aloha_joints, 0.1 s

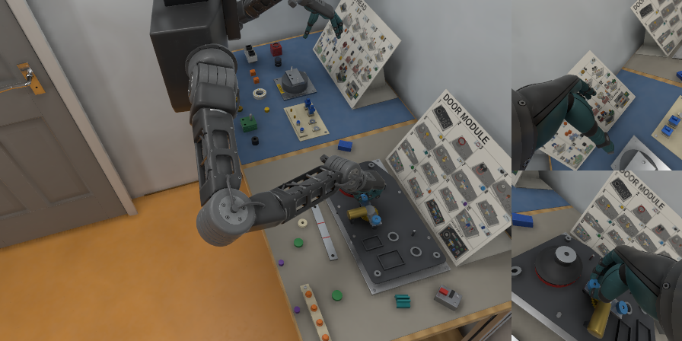R joints -21 77 -7 122 47 -38 26, 426 -348 87, 1 1 -100, 95 31 1, 15, tips 14 31 124, 24 62 126, 6 61 125, -10 42 56. L joints 6 42 -2 142 41 -96 25, 417 251 254, 0 -1 -100, -98 20 0, 96, tips 15 12 123, 21 -106 124, 4 -106 125, -13 -107 122. Torso joints 466. Base. Camera 110 -1035 1097, 1 64 -77, 99 -10 -8
[0.097, 0.738, -0.029, 2.472, 0.709, -1.668, 0.438, 1.00, 0.015, 0.012, 0.123, 0.021, -0.106, 0.124, 0.004, -0.106, 0.125, -0.013, -0.107, 0.122, -0.368, 1.340, -0.127, 2.136, 0.827, -0.665, 0.454, 0.16, 0.014, 0.031, 0.124, 0.024, 0.062, 0.126, 0.006, 0.061, 0.125, -0.010, 0.042, 0.056, 0.466, 0.000, 0.000, 0.000]

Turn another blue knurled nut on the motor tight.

[0.097, 0.739, -0.027, 2.472, 0.711, -1.669, 0.438, 1.00, 0.015, 0.012, 0.123, 0.021, -0.106, 0.124, 0.004, -0.106, 0.125, -0.013, -0.107, 0.122, -0.350, 1.103, -0.093, 2.218, 0.476, -0.997, 0.826, 0.01, 0.019, 0.048, 0.119, 0.022, 0.051, 0.123, 0.006, 0.053, 0.121, -0.010, 0.043, 0.056, 0.466, 0.000, 0.000, 0.000]
